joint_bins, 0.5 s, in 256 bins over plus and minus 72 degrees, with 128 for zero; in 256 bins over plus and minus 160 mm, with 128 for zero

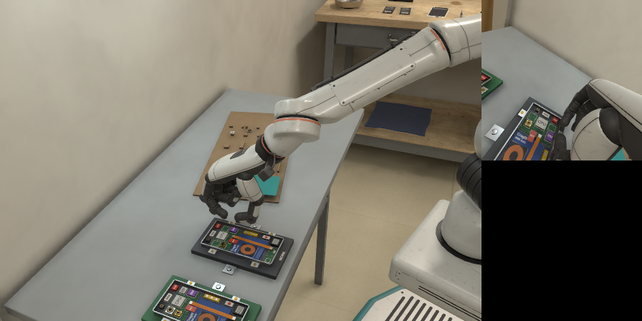R joints -50 3 112 -39 39 44, 462 423 36, -3 8 -100, 96 29 0, 5, tips 24 48 155, 25 86 157, 9 61 105, -14 57 93, -30 56 84. Torso joints 345. Base. Camera -74 927 706, 58 -58 -57, -74 -67 -5

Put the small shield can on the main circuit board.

153 127 125 162 122 77 8 128 128 128 128 128 128 128 128 128 128 128 128 128 128 128 128 128 128 128
